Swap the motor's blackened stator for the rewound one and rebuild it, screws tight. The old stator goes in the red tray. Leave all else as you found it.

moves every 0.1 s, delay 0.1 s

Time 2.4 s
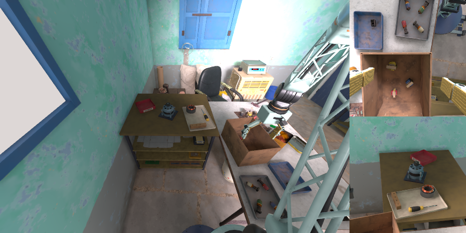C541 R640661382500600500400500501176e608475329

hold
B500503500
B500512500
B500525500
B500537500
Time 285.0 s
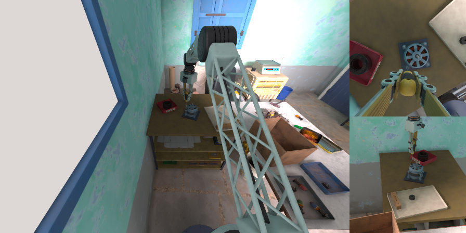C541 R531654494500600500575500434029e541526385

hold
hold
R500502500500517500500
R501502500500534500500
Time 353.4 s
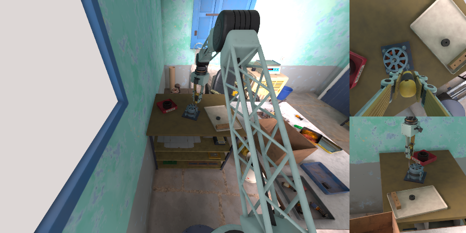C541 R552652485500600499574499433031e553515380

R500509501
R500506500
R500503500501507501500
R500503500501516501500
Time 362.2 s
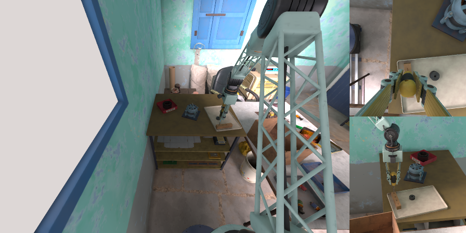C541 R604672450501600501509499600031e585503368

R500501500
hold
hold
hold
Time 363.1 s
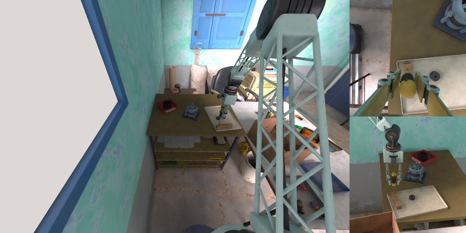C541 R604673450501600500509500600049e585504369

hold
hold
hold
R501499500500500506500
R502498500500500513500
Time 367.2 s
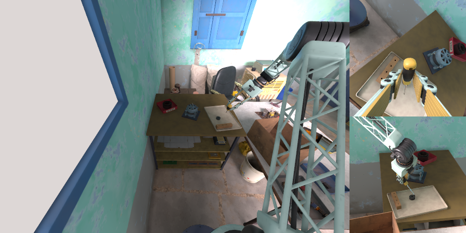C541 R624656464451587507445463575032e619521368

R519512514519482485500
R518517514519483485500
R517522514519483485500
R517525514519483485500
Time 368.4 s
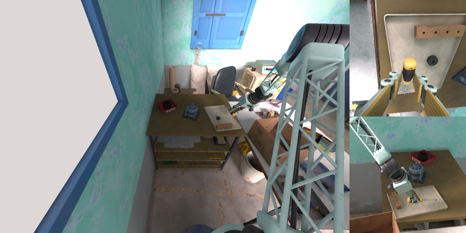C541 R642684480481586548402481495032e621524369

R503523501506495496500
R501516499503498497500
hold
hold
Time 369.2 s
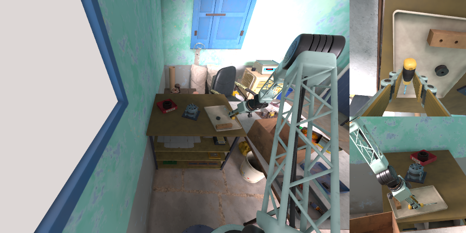C541 R643694481483583554402489486032e623530371

R500504500
R500508500
R500511500501500501500
R500511500
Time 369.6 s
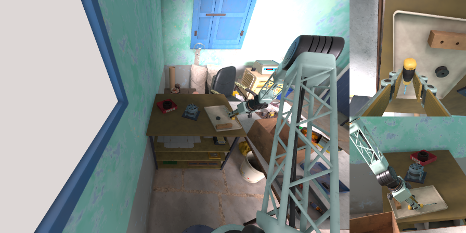C541 R643695481483583554402489485032e624532372

R500508500
R500505500500501500519
hold
hold
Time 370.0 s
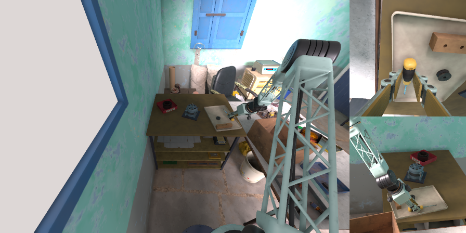C541 R643699481482582554402488486032e625535373

hold
R500500500
hold
hold
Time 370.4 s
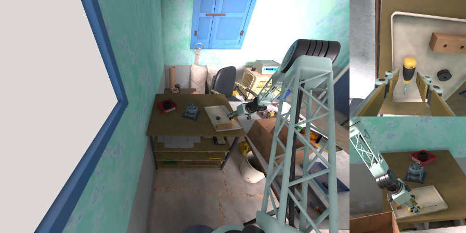C541 R643699480482582554402488486052e625535373

hold
R500492500
R499483500499500500514
R496474500497500499500
R491473500495501499500
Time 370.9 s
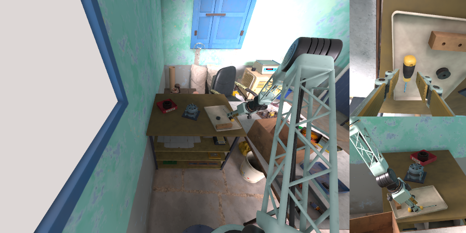C541 R643696481483582554402488486052e624532372

R486481500493502499500
R483491500490503498500
R482500501489503497500
R481501501489504497500
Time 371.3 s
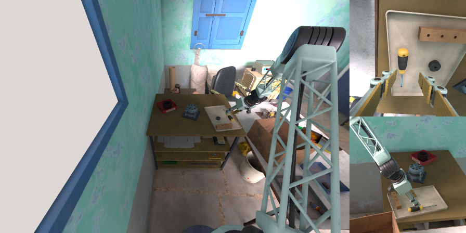C541 R638688480485587546401489490066e617525371

R481501500489504497500
R479501501488504497500
R476502500487504497500
R474502500485505497500
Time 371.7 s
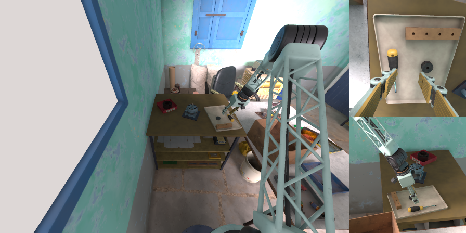C541 R629688481491594533400491497066e607525376

R468504500482506496500
R463505500478507495500
R470510500482505495500
R485515500490503497500
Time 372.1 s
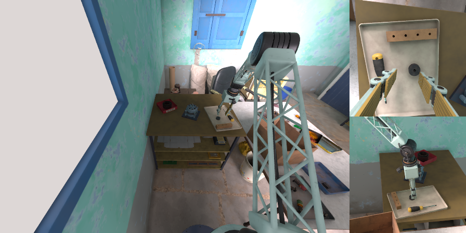C541 R616689481497600509400496507066e594532384

R495513499
hold
hold
hold
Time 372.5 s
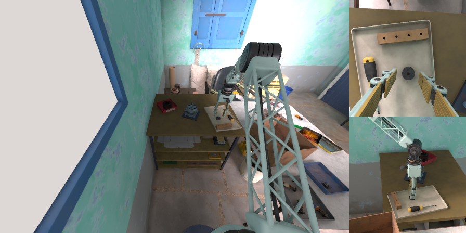C541 R612693481500600500400500510066e590539388

R500506500
R499511500
R499515500
R499516500
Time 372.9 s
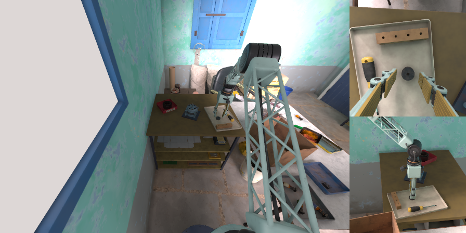C541 R612695481500600500400500510066e590540389

R500515500
R500512500
R500505500
hold
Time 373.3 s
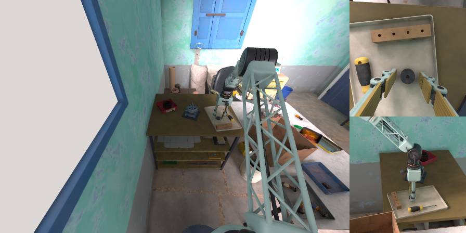C541 R612701481500600500400500510066e590545390

R500500500
R500500500500500500460
R500500500500500500460
R500500500500500500460
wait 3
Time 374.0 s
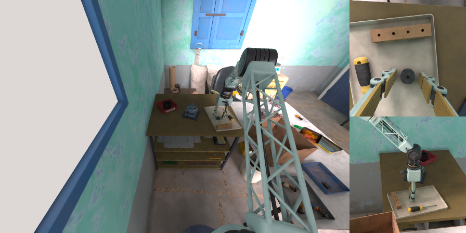C541 R612702481500600500400500510066e590545390

hold
R500500500500500500460
R500500500500500500460
R500500500500500500490
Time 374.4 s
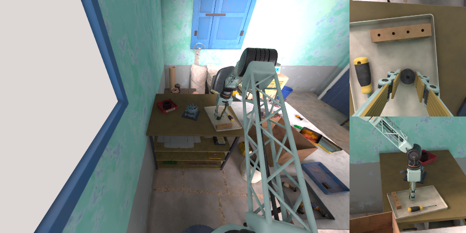C541 R612702481500600500400500510040e590545390

R500500500500500500490
R500500500500500500490
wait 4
R500493500
R500483500
R500468500
R499458500
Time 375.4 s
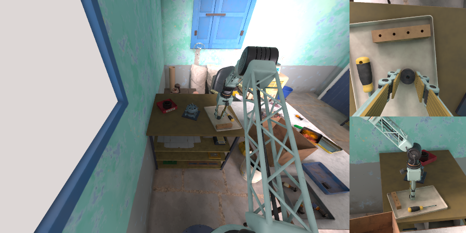C541 R612699481500600500400500510040e590542389

R495452501
R489452503
R478459507
R468466510
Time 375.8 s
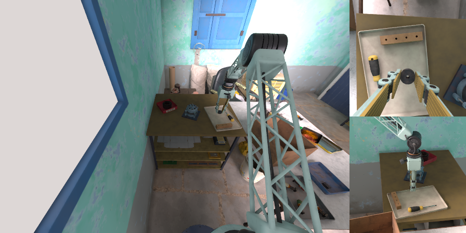C541 R610679481500600501400500510040e588530384

R460475512
R455481513
R453486514
R452489514
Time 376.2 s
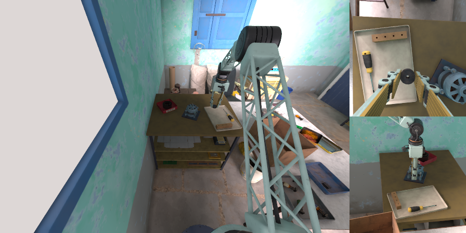C541 R594667486500600500400500510040e577526384

R452492515
R451493514
R452492514
R451492514
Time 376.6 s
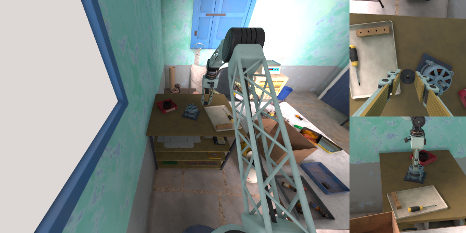C541 R573663492501600500400501510040e565527386

R452492514
R455494513
R464500511
R476509507
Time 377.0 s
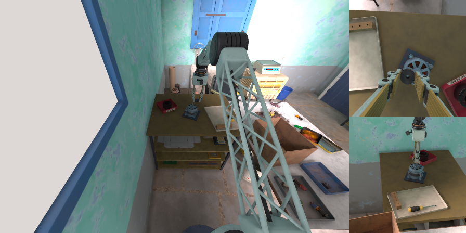C541 R553660498501600499400501510040e553531389

R488516504
R497515501
R500509500
hold
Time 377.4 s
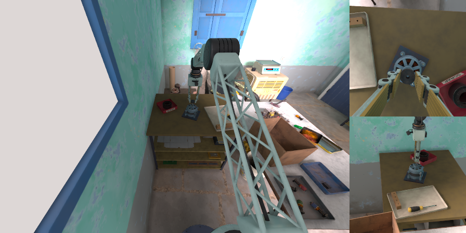C541 R546665500500600500400500510040e550536391

hold
hold
R501502500
R501504500
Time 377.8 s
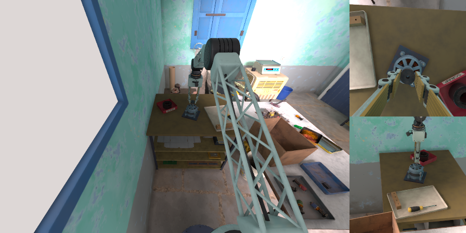C541 R546666500500600500400500510040e550536391

R500506501
R500506500
R500507500
R500508500
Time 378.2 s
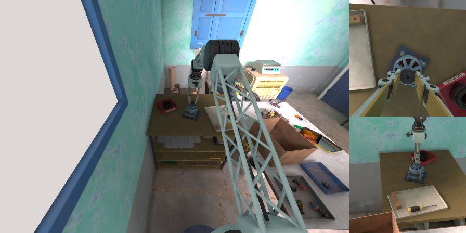C541 R546668500500600500400500510040e550537391

R500510500
R500510500
R500508500
R500507500
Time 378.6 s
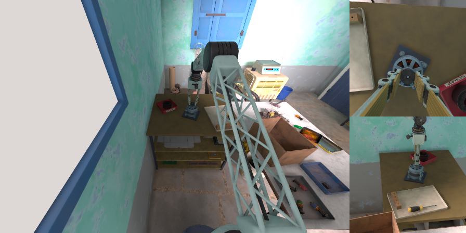C541 R546672500500600500400500510040e550539392

R500504500
hold
R500503500
hold
R500504500
R500507500
R500512500
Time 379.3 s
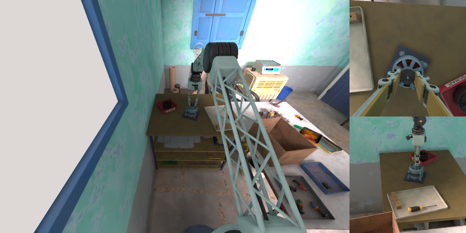C541 R546673500500600500400500510040e550540393

R500516500
R500519500
R500521500
R500522500
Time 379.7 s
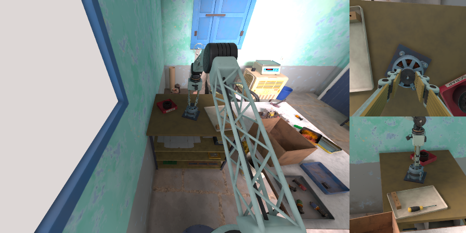C541 R546673501500600500400500509040e550540393

hold
hold
R500515499
R500510499
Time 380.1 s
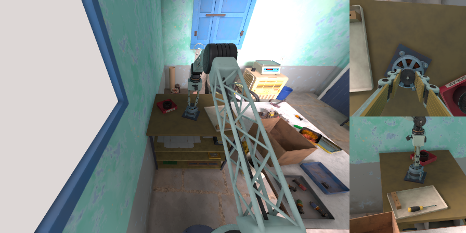C541 R546674501500600500400500509040e550541394

R500506499
R500503500
R500502500
hold
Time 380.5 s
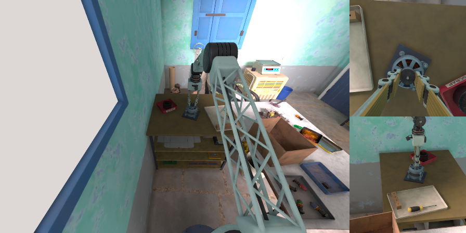C541 R546674500500600500400500509040e550540393

hold
R500500500
R500498500
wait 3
R500499500500500500526
R500498500
R500492500
R500484500
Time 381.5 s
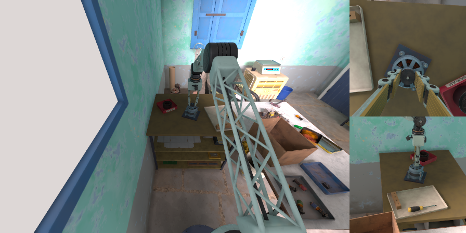C541 R546673500500600500400500510045e550540392

R500473499
R500464498
R500458491
R500458485
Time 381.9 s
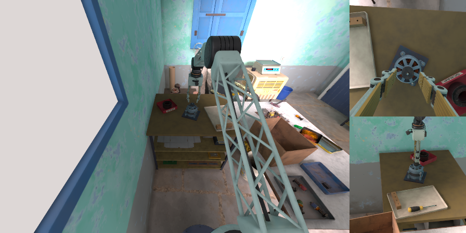C541 R546661499500600501400500510066e550534390

R500463477
R500469474
R500478479
R499486486
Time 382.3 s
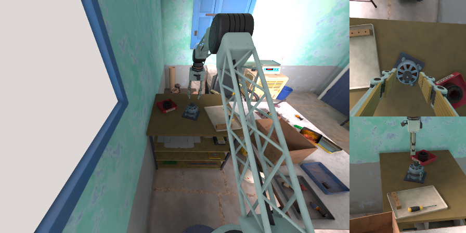C541 R546646490500600502400500510066e550517381

R499495494
R500500498
hold
hold
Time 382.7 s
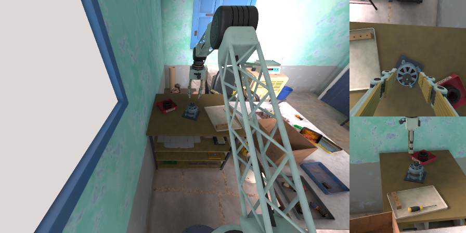C541 R546643487500600501400500510066e550513378

hold
R500500500
hold
hold
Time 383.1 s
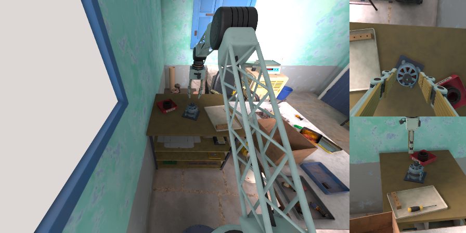C541 R546643487500600500400500510066e550513378

hold
hold
hold
hold
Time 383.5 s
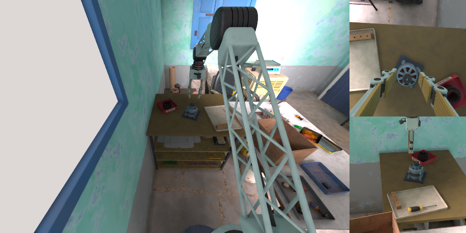C541 R546643487500600500400500510066e550513378

done
